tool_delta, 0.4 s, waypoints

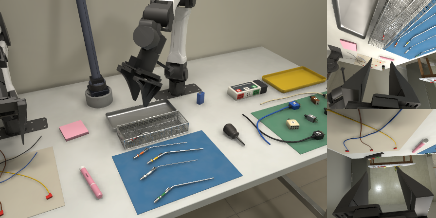R -407 504 592, 36 57 -74, 86 11 50, 75. L -69 480 763, -41 83 -39, 67 -1 -74, 48. Camera 615, 0 56 83, 100 0 0

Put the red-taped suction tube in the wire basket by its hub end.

done
